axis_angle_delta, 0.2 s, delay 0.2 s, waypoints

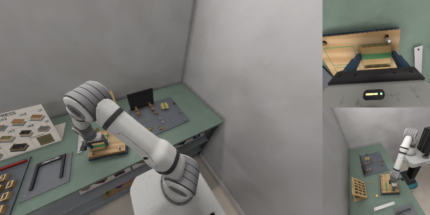R 482 366 928, -1 -1 -100, 23 97 -1, 93. Base. Camera -3 117 1644, 64 -29 -71, -42 -91 0

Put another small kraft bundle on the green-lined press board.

position: 0.0 0.0 0.8; rotation: -0.18 0.02 0.98 0.5; gripper: 8.8
base: 0.0 0.0 0.0
